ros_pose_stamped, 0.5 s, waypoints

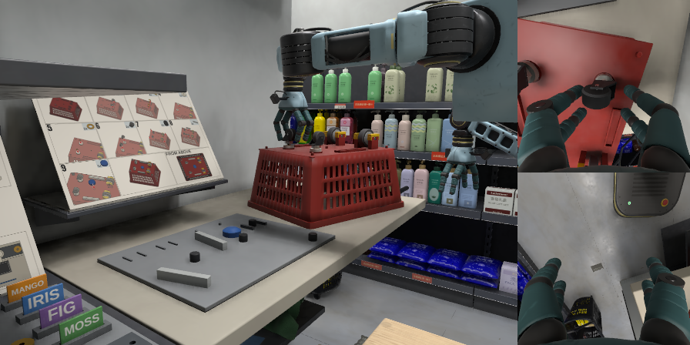R 334 -302 46, 0 0 -100, 0 100 0, 112, tips 19 -66 131, 19 66 131, -19 66 131, -19 -66 131. L 574 192 217, 0 0 -100, 98 20 0, 52, tips 19 35 131, 19 -34 131, -19 -33 131, -19 33 131. Base. Camera -363 887 303, 84 -51 -17, -52 -85 0
right_pose: {position: {x: 0.3337, y: -0.3018, z: 0.0463}, orientation: {x: 0.000, y: -1.000, z: 0.000, w: 0.001}}
right_gripper: {position: 0.1117}
right_thumb: {thumb_x: 0.0186, thumb_y: -0.0658, thumb_z: 0.1312}
right_index: {index_x: 0.0186, index_y: 0.0657, index_z: 0.1312}
right_middle: {middle_x: -0.0186, middle_y: 0.0657, middle_z: 0.1312}
right_ring: {ring_x: -0.0186, ring_y: -0.0657, ring_z: 0.1312}
left_pose: {position: {x: 0.5737, y: 0.1922, z: 0.2166}, orientation: {x: 0.631, y: 0.776, z: -0.002, w: 0.000}}
left_gripper: {position: 0.0521}
left_thumb: {thumb_x: 0.0190, thumb_y: 0.0346, thumb_z: 0.1312}
left_index: {index_x: 0.0186, index_y: -0.0337, index_z: 0.1307}
left_middle: {middle_x: -0.0186, middle_y: -0.0331, middle_z: 0.1308}
left_ring: {ring_x: -0.0186, ring_y: 0.0333, ring_z: 0.1310}
base: {forward: 0.0000, left: 0.0000, turn_left: 0.000}

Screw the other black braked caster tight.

right_pose: {position: {x: 0.3338, y: -0.3017, z: 0.0464}, orientation: {x: 0.000, y: -1.000, z: -0.001, w: 0.001}}
left_pose: {position: {x: 0.5874, y: 0.2058, z: 0.2170}, orientation: {x: 0.100, y: 0.995, z: -0.003, w: 0.000}}
left_gripper: {position: 0.0339}
left_thumb: {thumb_x: 0.0190, thumb_y: 0.0226, thumb_z: 0.1312}
left_index: {index_x: 0.0186, index_y: -0.0217, index_z: 0.1307}
left_middle: {middle_x: -0.0186, middle_y: -0.0215, middle_z: 0.1307}
left_ring: {ring_x: -0.0186, ring_y: 0.0218, ring_z: 0.1309}
base: {forward: 0.0002, left: 0.0001, turn_left: 0.000}
